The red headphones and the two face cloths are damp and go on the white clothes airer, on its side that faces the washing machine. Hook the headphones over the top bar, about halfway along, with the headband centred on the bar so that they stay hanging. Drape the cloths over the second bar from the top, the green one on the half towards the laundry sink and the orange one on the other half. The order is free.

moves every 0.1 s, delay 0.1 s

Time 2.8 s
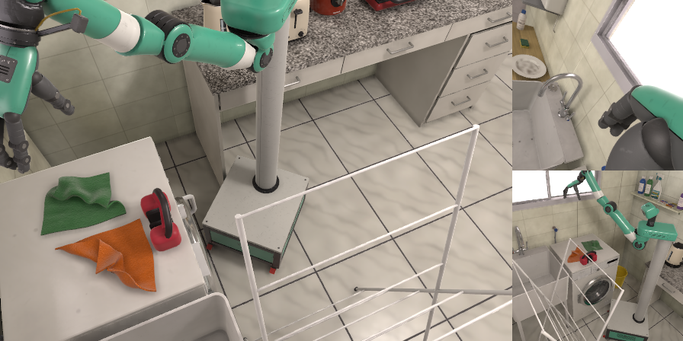C556 R399644371500600500463500407119t521486652i530630654m506630655

hold
Ri499500500m500498500
Ri497500500m500476498
Ri494500500m501446482
Ri493500499m502435454
Rm502454449
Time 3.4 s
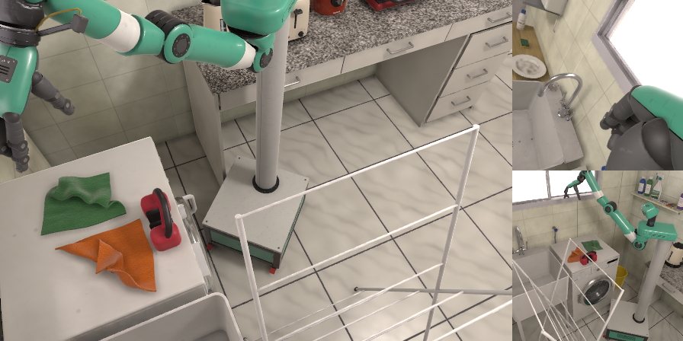C556 R399644371500600500463500407094t521486652i524628654m507573633

Rm502481465
hold
Rm500498492
Ri499499500m500500494
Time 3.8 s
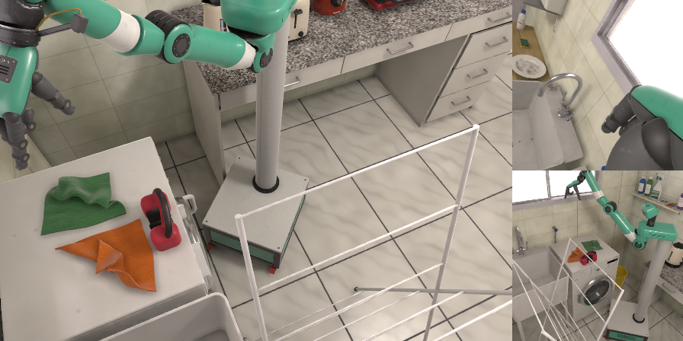C556 R399644371500600500463500407083t521486652i522626654m508554597

R499501500t500506501i500494500m500500496
R497503500500501500500t500511501i500489500
R491509500499504501500t500513501i500490500
R483517500497507502500t500513500i500497499
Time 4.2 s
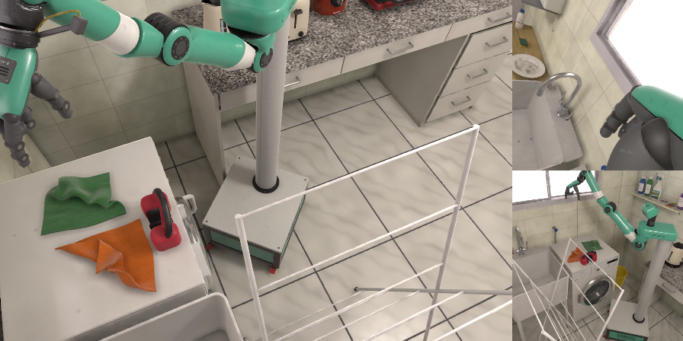C556 R397646371499600499460499408067t522497653i522614655m508554593

R475528499496510502500t500505500i500496500
R469537502494513502500t500505500
R467542505493515502500t500508501i500491501m500500499
R466544506493516501500t500502500i500499500m501500500
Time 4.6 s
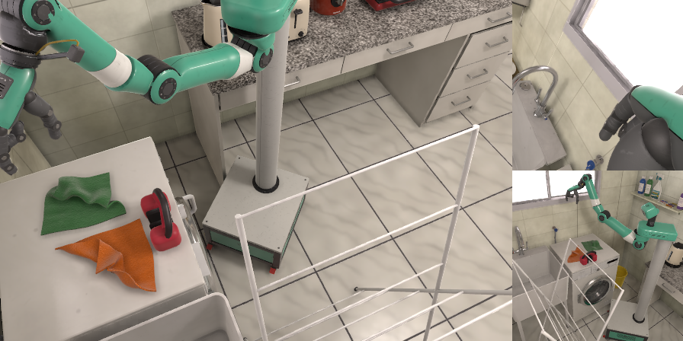C556 R384661371494599490444489418055t522506653i522609655m508554593

R468544509493516500500m500500501
R470545512492516500500m500500501
R473546515492516499500
R476546517492515498500
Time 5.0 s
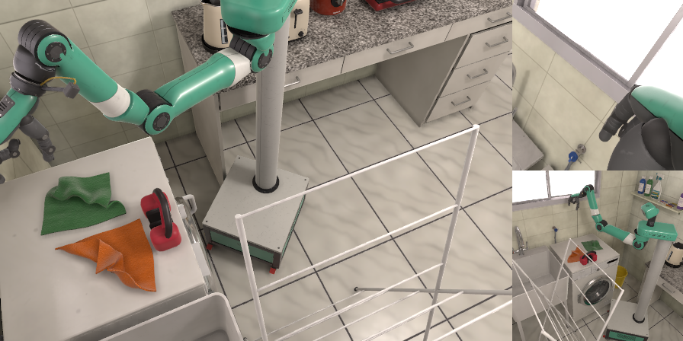C556 R371680376491597479426479436056t522506653i522610655m509554593

R479547520492515498500
R482547523492515497500
R486546526492515497500
R488546528493514497500
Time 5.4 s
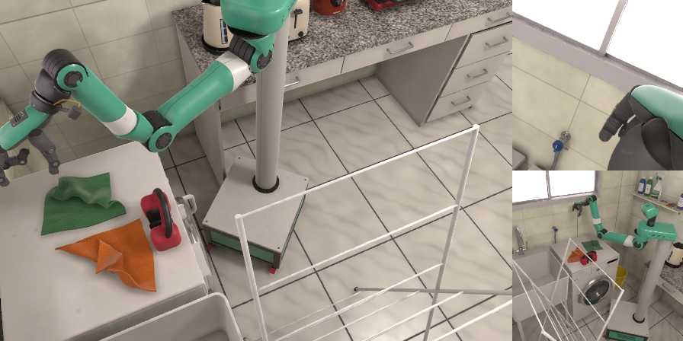C556 R363701386488594468413475458056t522506653i522610655m509554593

R492546530493513497500
R495545532493513498500
R497544534493513498500
R498543534494513497500
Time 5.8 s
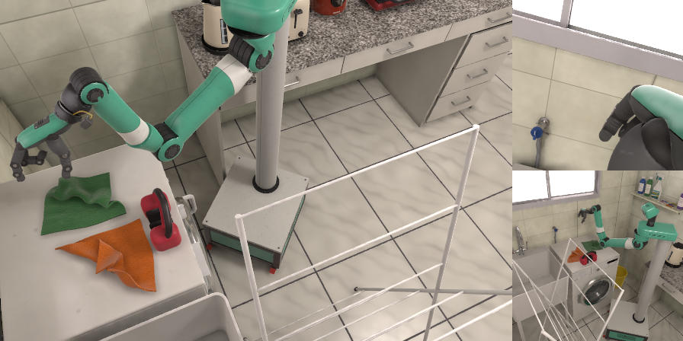C556 R360720400483590459406473480056t522505653i522610655m509554593

R499543535494512497500
R500543534494512498500
R500543534494513498500
R500543534494513497500
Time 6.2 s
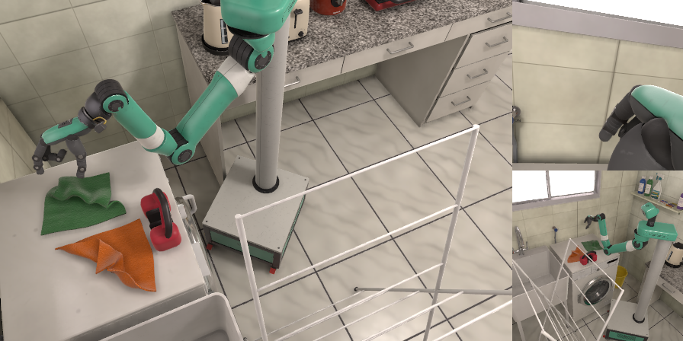C556 R360739415478586453403475501056t522505653i522610655m509554593

R500543535494512497500
R501543535494512497500
R501543535494513497500
R501543535493513497500
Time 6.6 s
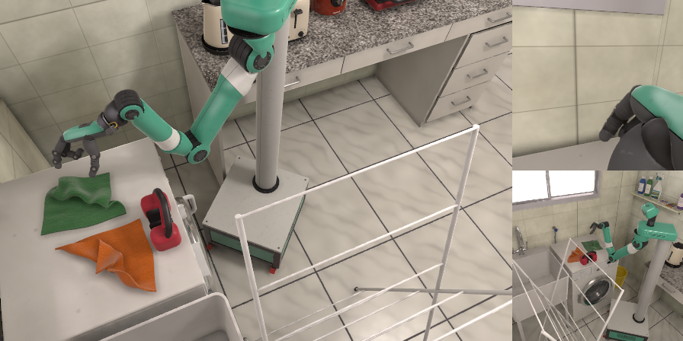C556 R361758431472581449404480522056t522505653i522610655m509554593

R501542535493513498500
R501542535494513498500
R501543535494513497500
R502543535494513497500
